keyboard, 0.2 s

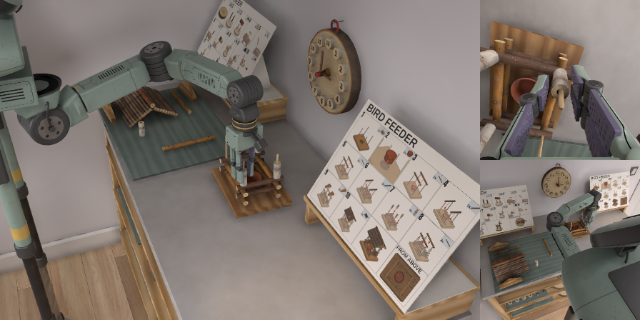R 16 856 1175, 0 100 0, -82 0 -58, 28. Base. Camera 982, 0 57 82, 100 -1 0

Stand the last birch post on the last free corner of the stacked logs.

> r15
